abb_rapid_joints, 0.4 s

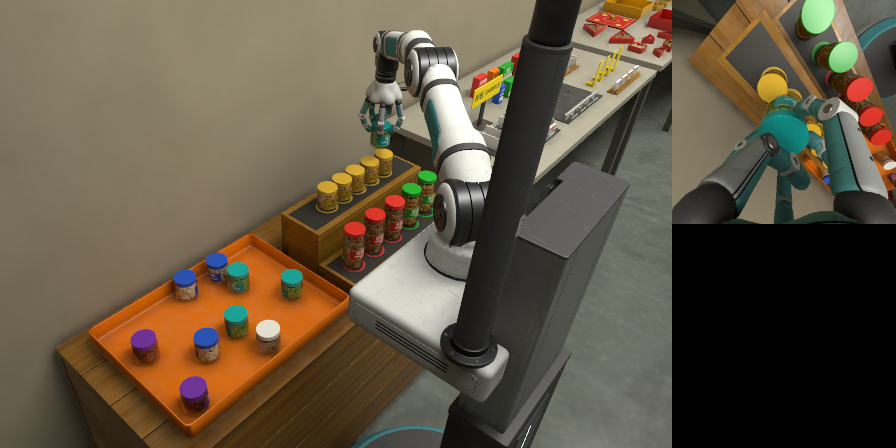R joints 42 64 43 0 73 -129, 608 -488 328, 0 0 -100, 4 100 0, 49, tips 0 28 100, 33 -12 148, 21 28 147, -21 28 147, -34 -11 148. Torso joints 781. Base. Camera -273 795 1141, 50 -62 -61, -76 -65 4
MoveAbsJ [41.6,64.3,43.3,0.0,72.6,-129.4], vmax, fine, tool0;
g_MoveTo 48.8;
Set_thumb [0.0,28.0,99.8];
Set_index [33.2,-11.9,148.2];
Set_middle [20.8,27.6,146.8];
Set_ring [-20.6,28.0,146.7];
Set_little [-33.7,-11.3,148.3];
Set_torso [781.4];
Set_base [0.0,0.0,0.0];

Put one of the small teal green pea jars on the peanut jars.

MoveAbsJ [41.7,66.0,43.7,-0.1,69.8,-127.4], vmax, fine, tool0;
g_MoveTo 34.1;
Set_thumb [0.0,28.0,100.5];
Set_index [15.9,-6.6,141.5];
Set_middle [15.6,21.7,144.5];
Set_ring [-16.5,21.8,144.1];
Set_little [-15.7,-5.6,141.5];
Set_base [0.0,0.1,0.0];
